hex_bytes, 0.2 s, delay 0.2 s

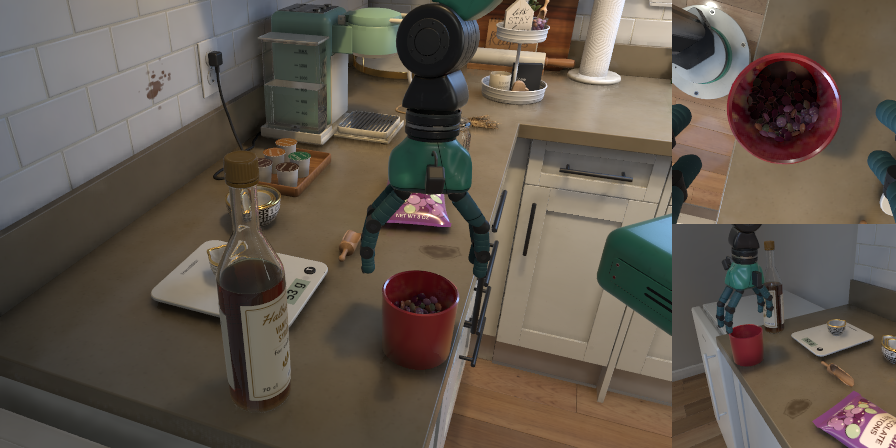R 105 376 578, -1 99 -14, -100 0 6, 114, tips 19 -65 147, 18 65 146, -18 65 147, -18 -65 147. Camera 1419, 0 49 87, 100 0 0

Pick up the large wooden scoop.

6BF8BC7837D28048534C88008268008007B18018007B7801800849801
